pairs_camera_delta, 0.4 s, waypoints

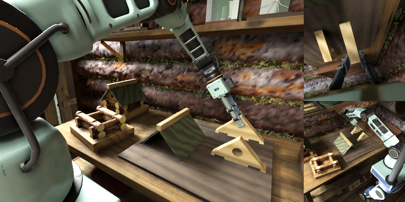R 346 74 648, 50 86 -5, 55 -27 79, 31. Base. Camera 391, -1 -96 -29

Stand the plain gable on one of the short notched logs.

position x=-129 y=-64 z=-24 rotation rx=+5.4 ry=-18.4 rz=-2.6 grip=-31 | base forward=+0 left=+0 turn_left=+0.0
